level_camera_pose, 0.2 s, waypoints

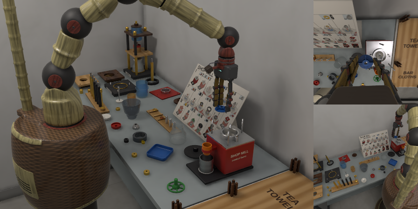R 260 654 1366, -1 100 0, 47 1 -88, 52. Camera 907, -1 43 90, 100 2 0
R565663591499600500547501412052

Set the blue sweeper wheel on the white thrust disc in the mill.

R570665581500600500546500411044
